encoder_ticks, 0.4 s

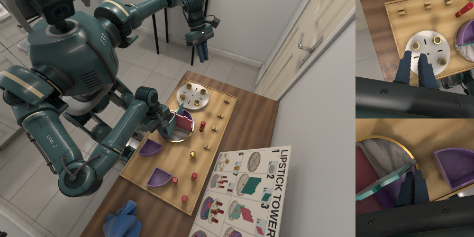R joints 80 25 -86 116 -114 98 105, 406 -57 64, 26 -8 -96, -27 -96 1, 3. L joints 90 76 -70 122 -89 81 21, 436 282 211, 42 -21 -88, -45 -89 0, 14. Torso joints 320. Base. Camera 598 -297 701, -23 45 -86, 89 45 0
2962,2328,1066,3369,756,3166,3241,3,3075,2913,1254,3440,1040,2967,2284,14,320,0,0,2048

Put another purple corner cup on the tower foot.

2953,2329,1058,3367,744,3157,3242,0,3075,2913,1254,3440,1040,2967,2284,14,320,0,0,2048
